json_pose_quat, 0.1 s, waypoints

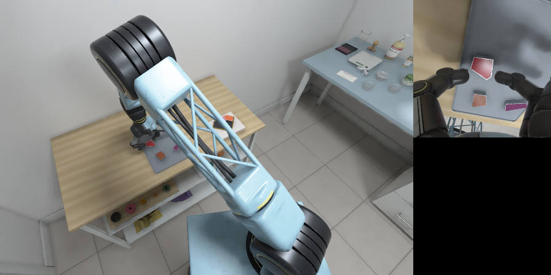R 626 415 35, -1 0 -100, 62 -79 0, 42, tips 0 -34 158, 30 124 157, 0 32 160, -30 124 157. Camera 13 194 881, 58 -7 -81, -13 -99 0
{"arm": {"position": [0.626, 0.415, 0.035], "rotation": [0.001, 0.945, 0.326, -0.003], "gripper": 0.042, "thumb": [0.000, -0.034, 0.158], "index": [0.030, 0.124, 0.157], "middle": [0.000, 0.032, 0.160], "ring": [-0.030, 0.124, 0.157]}}

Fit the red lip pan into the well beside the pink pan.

{"arm": {"position": [0.626, 0.415, 0.019], "rotation": [0.001, 0.946, 0.323, -0.003], "gripper": 0.043, "middle": [0.000, 0.032, 0.161]}}
